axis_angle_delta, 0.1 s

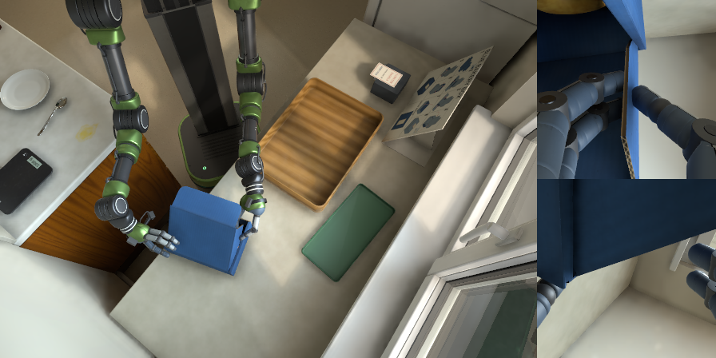R 726 -253 915, 64 67 -38, 0 49 87, 95, tips 0 -56 145, 12 55 147, -12 56 147. L 750 -11 935, 67 -64 -37, 73 65 19, 0, tips 0 11 145, 12 -7 146, -12 -3 146. Base. Camera 1046 45 2120, -36 8 -93, 28 96 -3

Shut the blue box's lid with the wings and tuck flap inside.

right position: -0.2 2.0 -0.3; rotation: -0.64 -0.69 0.33 6.3; gripper: 9.5; thumb: 0.0 0.0 0.0; index: 0.0 0.0 0.0; middle: 0.0 0.0 0.0
left position: 0.0 0.1 -0.3; rotation: 0.85 0.51 -0.13 0.4; thumb: 0.0 -0.7 -0.3; index: 0.0 1.1 -0.6; middle: 0.0 0.1 0.0
base: 0.0 0.0 0.0
